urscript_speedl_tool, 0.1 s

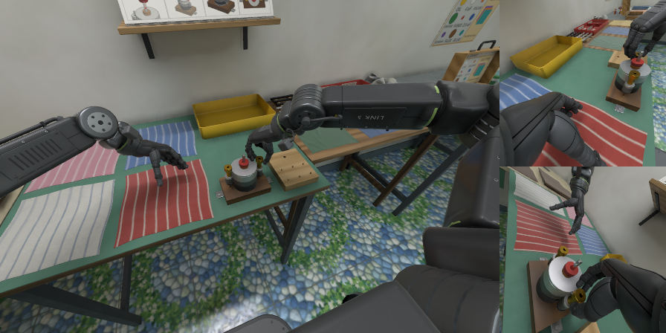R 27 358 388, 0 100 0, -85 0 52, 24, tips 12 21 105, 20 57 105, 6 58 105, -8 34 56, -18 33 50. L -213 383 354, 39 83 -41, -35 -28 -90, 81, tips 13 10 103, 18 -89 104, 3 -90 105, -11 -90 102, -24 -88 86. Base. Head -20 45. Camera 468, 0 71 71, 100 0 0

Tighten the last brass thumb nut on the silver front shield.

speedl(in_tool([0.000, 0.000, 0.000, 0.00, 0.00, 0.00]), a=5) # right
rq_move(189) # right
set_thumb([0.001, 0.029, 0.000]) # right
set_index([0.000, -0.019, 0.000]) # right
set_middle([0.000, -0.031, 0.000]) # right
set_ring([0.000, 0.000, 0.000]) # right
set_little([0.000, 0.000, 0.000]) # right
speedl(in_tool([0.000, 0.000, 0.000, 0.00, 0.00, 0.00]), a=5) # left
rq_move(0) # left
set_thumb([0.000, 0.000, 0.000]) # left
set_index([0.000, 0.000, 0.000]) # left
set_middle([0.000, 0.000, 0.000]) # left
set_ring([0.000, 0.000, 0.000]) # left
set_little([0.000, 0.000, 0.000]) # left
set_base([0.000, 0.000, 0.00])
set_head([0.00, 0.00])
